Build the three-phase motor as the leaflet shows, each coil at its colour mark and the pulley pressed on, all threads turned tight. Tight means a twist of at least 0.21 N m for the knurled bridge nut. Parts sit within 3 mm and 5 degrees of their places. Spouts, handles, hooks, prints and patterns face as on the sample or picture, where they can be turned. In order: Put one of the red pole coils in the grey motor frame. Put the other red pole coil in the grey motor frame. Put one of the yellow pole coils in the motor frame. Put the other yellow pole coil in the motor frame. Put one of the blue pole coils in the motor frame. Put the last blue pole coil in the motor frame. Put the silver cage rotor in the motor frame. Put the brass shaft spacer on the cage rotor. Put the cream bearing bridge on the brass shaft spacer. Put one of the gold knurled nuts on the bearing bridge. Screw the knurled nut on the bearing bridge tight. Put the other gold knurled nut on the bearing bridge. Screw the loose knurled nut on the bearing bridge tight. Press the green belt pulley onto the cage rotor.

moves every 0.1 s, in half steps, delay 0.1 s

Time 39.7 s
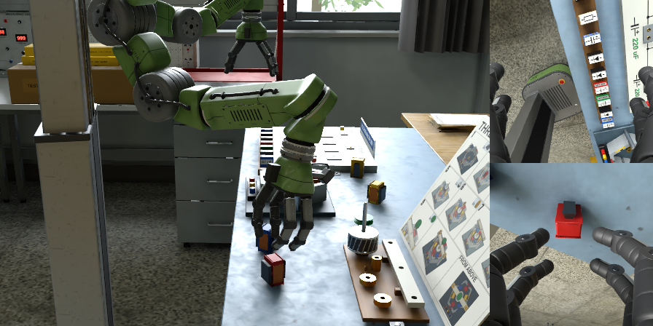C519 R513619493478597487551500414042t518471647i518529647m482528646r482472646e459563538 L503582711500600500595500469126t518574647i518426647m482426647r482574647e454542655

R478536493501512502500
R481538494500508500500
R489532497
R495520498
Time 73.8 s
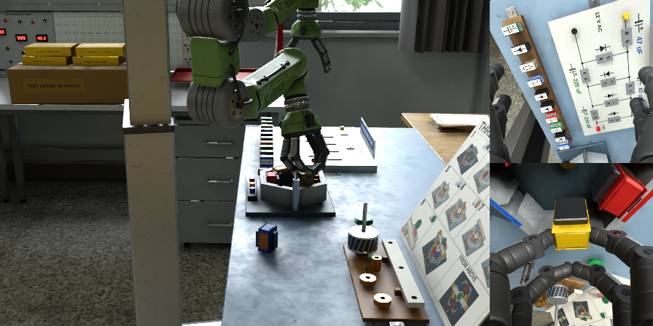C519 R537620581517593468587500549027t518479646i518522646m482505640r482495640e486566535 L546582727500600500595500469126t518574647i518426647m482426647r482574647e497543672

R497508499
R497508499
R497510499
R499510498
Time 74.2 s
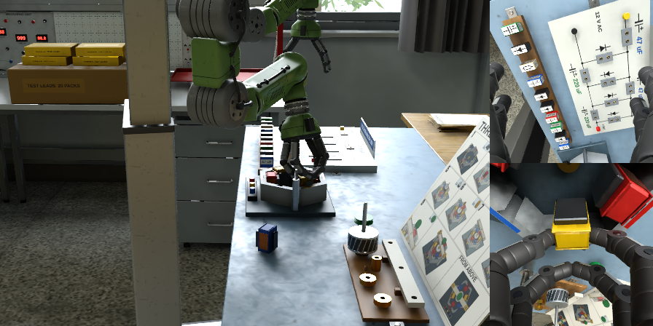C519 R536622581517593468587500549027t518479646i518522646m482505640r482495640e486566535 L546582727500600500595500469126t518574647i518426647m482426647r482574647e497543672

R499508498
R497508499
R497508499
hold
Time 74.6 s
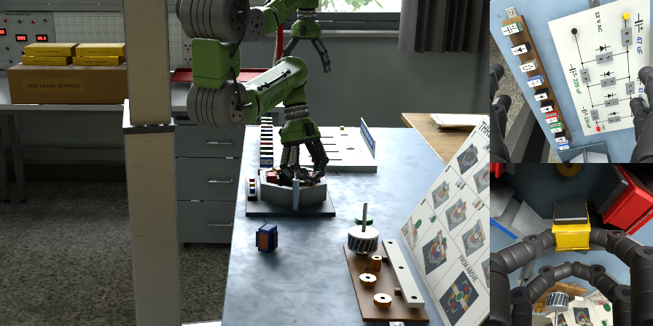C519 R537625581517593468587500549027t518479646i518522646m482505640r482495640e485567535 L546582727500600500595500469126t518574647i518426647m482426647r482574647e497543672

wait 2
R497500499t500514495i500478492m500489495r500511495
Rt500500501i500499500m500499500r500501500
Rt500499500i500501500m500501500r500499500
R499500498t500499500i500501500m500501500r500499500
Rt500499499i500501499m500501499r500499499
Rt500498500i500502500m500502500r500498500
Rt500493500i500506500m500513503r500487503
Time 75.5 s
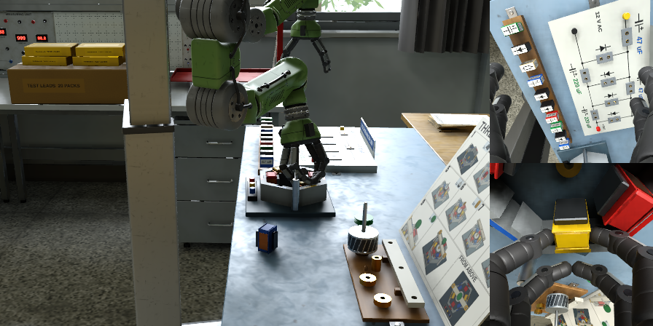C519 R536625581517593469587500549033t518476646i518525646m482508641r482492641e485567535 L546582727500600500595500469126t518574647i518426647m482426647r482574647e497543672

Ri500508500m500516504r500483504
Rt501497500i500508501m500516504r500484504
Ri500507501r500488503
R497500499m500506501r500487503
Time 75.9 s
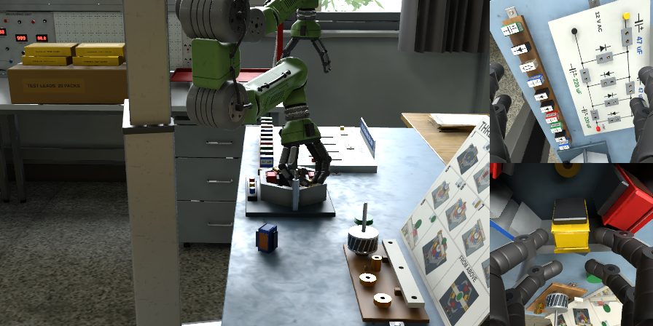C519 R537625581517593469587500549042t518471646i518529646m482525646r482481645e485567535 L546582727500600500595500469126t518574647i518426647m482426647r482574647e497543672

R497498499i500507501m500503501r500486503
R496494497m500502501r500484502
R496486497i500508502r500484502
R499474498i500507501r500483501
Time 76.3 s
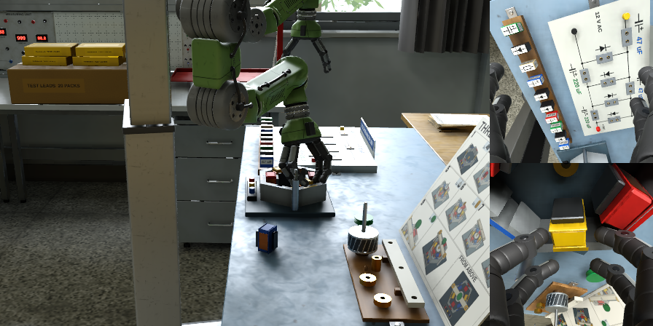C519 R537623581517593469588500548047t519471646i518534647m482528647r482476646e486566535 L546582727500600500595500469126t518574647i518426647m482426647r482574647e497543672

R505460497i500503500r500485501
R528456501i500496499r500491500
R557464506500502500500i500492499r500494500
R586478513501504502500r500503500
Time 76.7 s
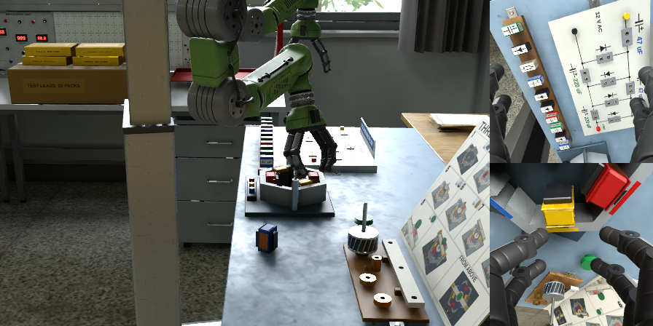C519 R543615582517594469588500548046t519471646i518533647m482528647r482462647e487566541 L545582727500600500595500469126t518574647i518426647m482426647r482574647e497543672

R602494518503506501500r500508500
R611502520504508500500r500509499
R612504519504508500500
R610504518504508500500
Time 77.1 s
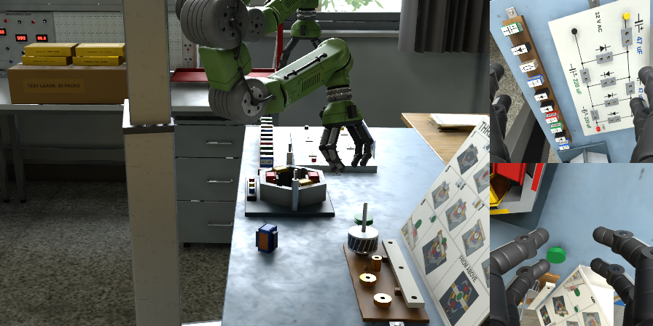C519 R567615586513595470590501543042t519471646i518529646m482528647r482470646e499568557 L546582727500600500595500469126t518574647i518426647m482426647r482574647e497543672

R610504518504508500500
R610504518507508501500
R610506518507508501500
R611506520506506499500
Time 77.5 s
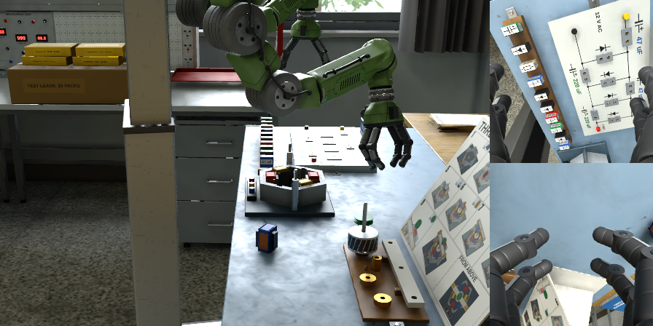C519 R591616590509596473593501537042t519471646i518529646m482528647r482471646e519566568 L546582727500600500595500469126t518574647i518426647m482426647r482574647e497543672

R609506521506506499500
R603504520504506500500
R591502517504504498500
R573502513
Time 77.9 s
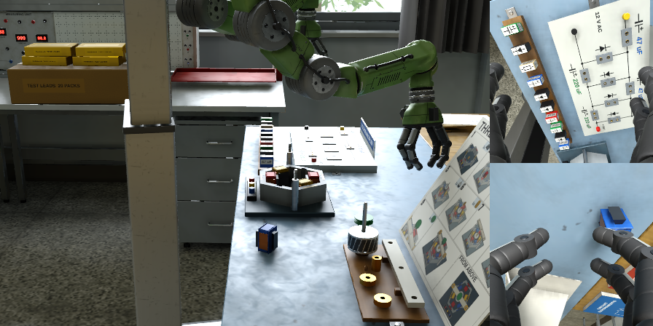C519 R614618595507596475595502533042t519471646i518529646m482528647r482471646e540558576 L546582727500600500595500469126t518574647i518426647m482426647r482574647e497543672

R556502511
R538502507
R523500506
R513500502502500499500
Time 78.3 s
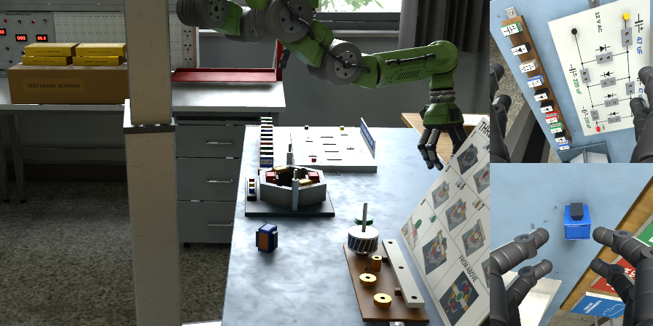C519 R623618597508597475595501533042t519471646i518529646m482528647r482471646e548552579 L546582727500600500595500469126t518574647i518426647m482426647r482574647e497543672

hold
hold
hold
R502512487
R507526478501498497500
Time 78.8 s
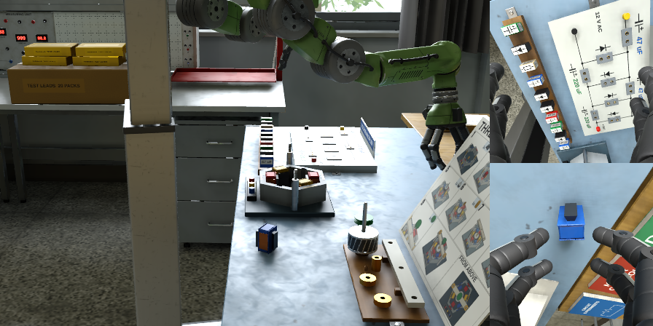C519 R624619597508597476595500533042t519471646i518529646m482528647r482471646e549552579 L546582727500600500595500469126t518574647i518426647m482426647r482574647e497543672

R507534476501496497500
R505536479
R502528487
R499518494
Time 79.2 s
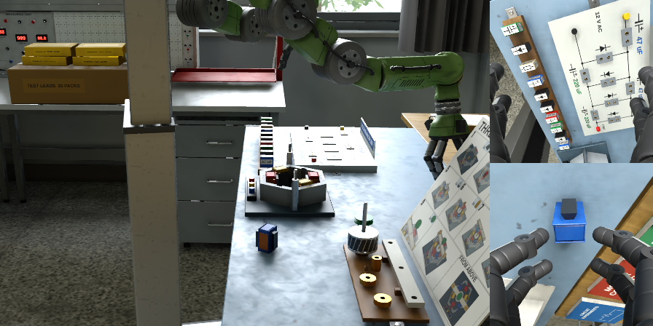C519 R626627592509597476594500534042t519471646i518529646m482528647r482471646e550552578 L546582727500600500595500469126t518574647i518426647m482426647r482574647e497543672

R496508497
R497502499
hold
hold
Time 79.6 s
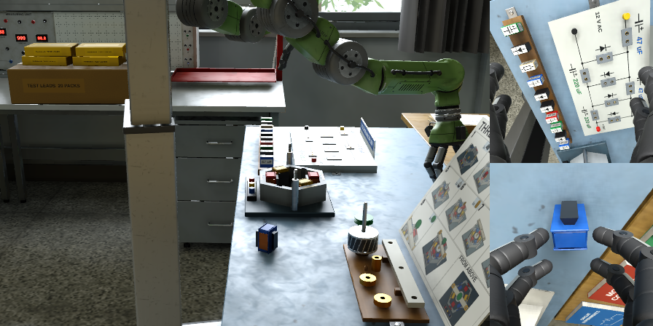C519 R626628592509597476594499534042t519471646i518529646m482528647r482471646e550552578 L546582727500600500595500469126t518574647i518426647m482426647r482574647e497543672

Rt500502500i500497500m500497500r500502500
Rt500507500i500492500m500491500r500508500
Rt500511500i500489500m500489500r500511500
Rt500509500i500495500m500495500r500510500
Rt500497500i500501500m500496500r500504500
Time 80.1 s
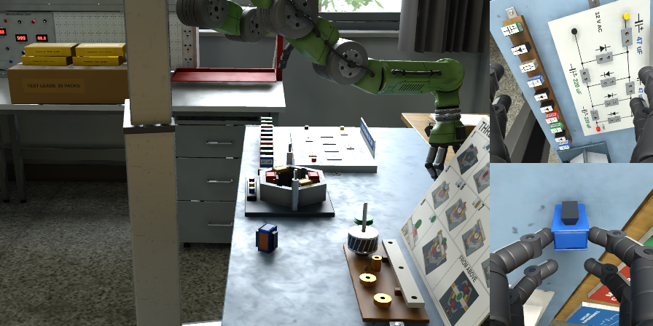C519 R626628592509597476594499534030t519477647i518524647m482519647r482480646e550552578 L546582727500600500595500469126t518574647i518426647m482426647r482574647e497543672

Rt500505498i500491497m500493498r500505498
Rt500516494i500474490m500478491r500519492
Rt500527488i500462481m500467481r500531483
Rt500529486i500459478m500470481r500530482
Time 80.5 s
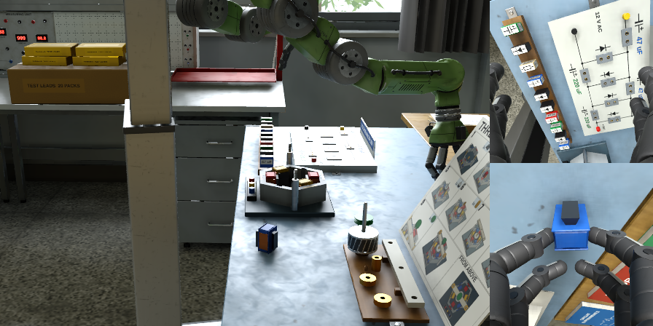C519 R626629592509597476594499534028t519478646i518522646m482504641r482494641e550552578 L546582727500600500595500469126t518574647i518426647m482426647r482574647e497543672

Rt500529486i500459478m500477486r500523486
Rr500523487
hold
hold
R494480501
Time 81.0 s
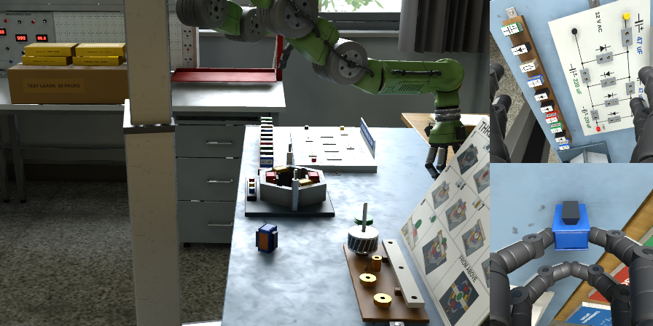C519 R626629592509597476594499534027t519479646i518522646m482504641r482494641e550552578 L546582727500600500595500469126t518574647i518426647m482426647r482574647e497543672

R486460508500496500500
R466452525500484500500
R444454544500468500500
R426460557500444500500
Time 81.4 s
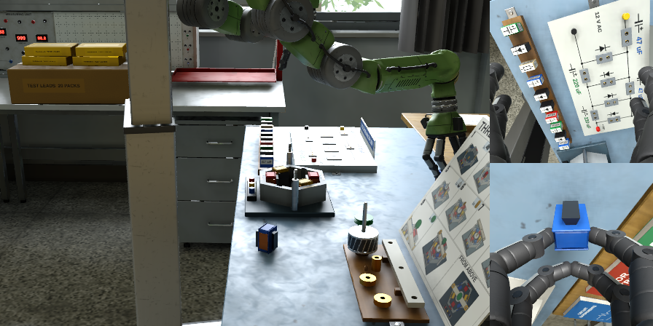C519 R621621596512597477591499542027t519479646i518522646m482504641r482494641e542557577 L546582727500600500595500469126t518574647i518426647m482426647r482574647e497543672

R419466564500424500500
R419472561498414501500
R426476557498410501500
R431478553500408500500
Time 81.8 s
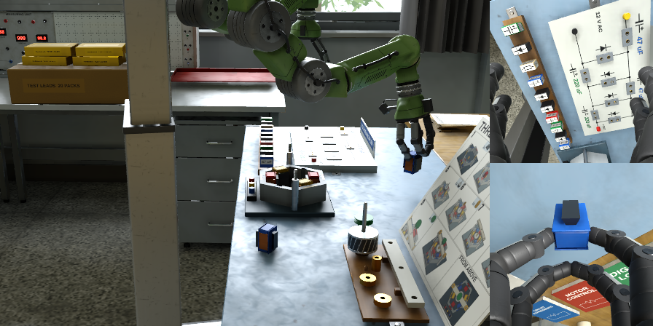C519 R604614610523596486553499585027t519479646i518522646m482504641r482494641e525564575 L546582727500600500595500469126t518574647i518426647m482426647r482574647e497543672

R434478551500408500500
R434478551501408502500
R433478552501410502500
R430476556500408500500
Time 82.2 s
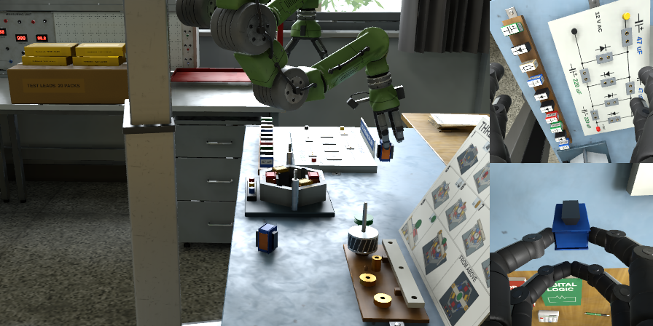C519 R590610622526596504486499599027t519479646i518522646m482504641r482494641e515566570 L546582727500600500595500469126t518574647i518426647m482426647r482574647e497543672

R430476556500410500500
R430476556501416502500
R432476555501426502500e491486505 Le500502500
R437476552500440500500
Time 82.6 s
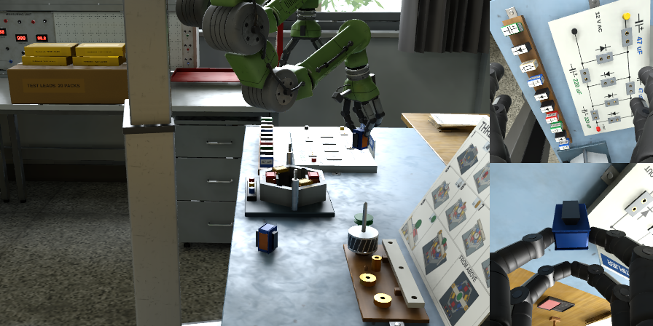C519 R575605635519596519429500571027t519479646i518522646m482504641r482494641e511565570 L546582727500600500595500469126t518574647i518426647m482426647r482574647e497543672

R442480545500456500500
R452484537501476502500
R461486530
R472488520
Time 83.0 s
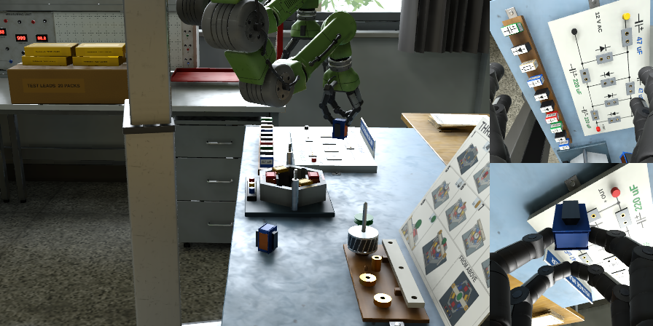C519 R563601645513596523413500549027t519479646i518522646m482504641r482494641e510564572 L546582727500600500595500469126t518574647i518426647m482426647r482574647e497543672

R482492512
R491494505
hold
hold
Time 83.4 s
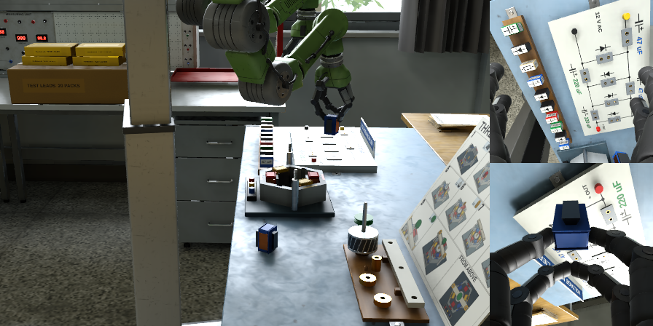C519 R560600648513596523413499549027t519479646i518522646m482504641r482494641e510563573 L546582727500600500595500469126t518574647i518426647m482426647r482574647e497543672

hold
B498498500
B493492500
B485482501
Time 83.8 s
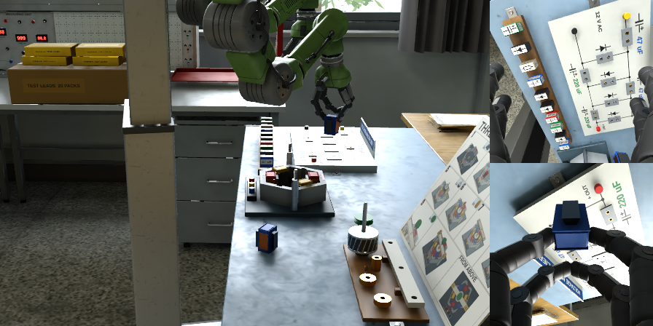C519 R559600647512596523413499549027t519479646i518522646m482504641r482494641e509563571 L545582726500600500595500469126t518574647i518426647m482426647r482574647e496543670

B477473501
B470465501
B465459501
B461454501
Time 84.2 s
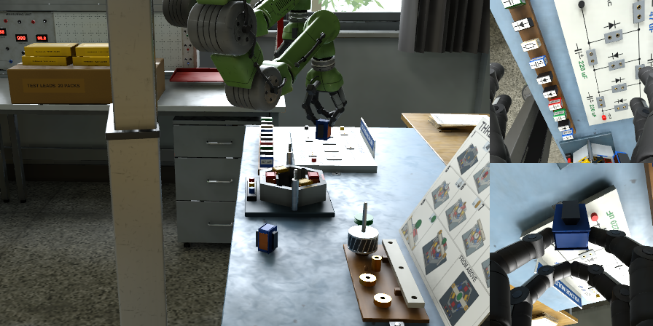C519 R549600630512596524413499549027t519479646i518522646m482504641r482494641e499564554 L535582709500600500595500469126t518574647i518426647m482426647r482574647e486543653

B459452501
B459452502
B460453502
B463456502
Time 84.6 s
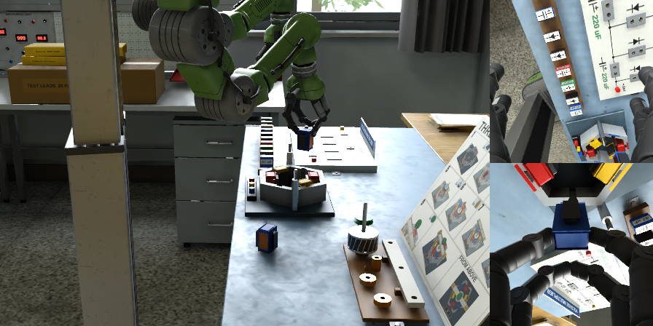C519 R535600606512596524412499548027t519479646i518522646m482504641r482494641e486563531 L520582685500600500595500470126t518574647i518426647m482426647r482574647e472543630

B467461501
B472468501
B478476501
B486484500
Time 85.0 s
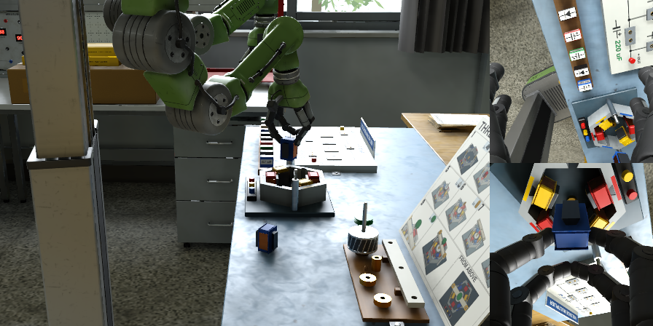C519 R525600589512596524412499548027t519479646i518522646m482504641r482494641e477563515 L510581668500600501595500470126t518574647i518426647m482426647r482574647e462543613

B494493500
hold
hold
R501500502498500501500
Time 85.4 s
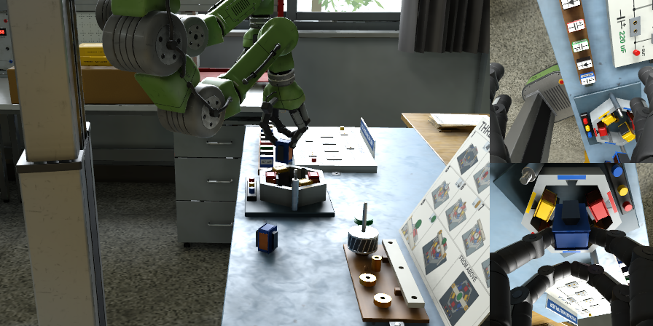C519 R525600588512596524412499548027t519479646i518522646m482504641r482494641e475563513 L509582667500600500595500470126t518574647i518426647m482426647r482574647e461543611

hold
hold
hold
hold
